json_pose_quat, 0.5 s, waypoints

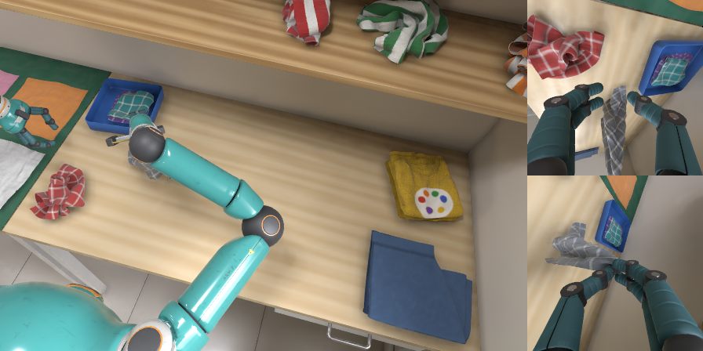R 578 9 1087, 62 48 -62, 50 37 78, 0, tips 0 -8 146, 12 4 146, -12 7 148. L 555 308 971, 28 -30 -91, 96 12 26, 33, tips 0 26 146, 12 -25 147, -12 -24 147. Base. Camera 46 -406 1842, 53 8 -84, 24 -97 6
{"right": {"position": [0.578, 0.009, 1.087], "rotation": [0.190, 0.401, 0.807, 0.390], "gripper": 0.000, "thumb": [0.000, -0.008, 0.146], "index": [0.012, 0.004, 0.146], "middle": [-0.012, 0.007, 0.148]}, "left": {"position": [0.555, 0.308, 0.971], "rotation": [0.211, 0.662, 0.719, -0.017], "gripper": 0.033, "thumb": [0.000, 0.026, 0.146], "index": [0.012, -0.025, 0.147], "middle": [-0.012, -0.024, 0.147]}, "base": [0.000, 0.000, 0.000]}

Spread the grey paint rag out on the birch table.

{"right": {"position": [0.578, 0.010, 1.086], "thumb": [0.000, 0.024, 0.126], "index": [0.012, -0.018, 0.133], "middle": [-0.012, -0.022, 0.132]}, "left": {"position": [0.556, 0.309, 0.971], "rotation": [0.210, 0.664, 0.718, -0.015], "thumb": [0.000, 0.025, 0.146], "index": [0.012, -0.024, 0.147], "middle": [-0.012, -0.023, 0.147]}, "base": [-0.065, -0.003, -0.004]}
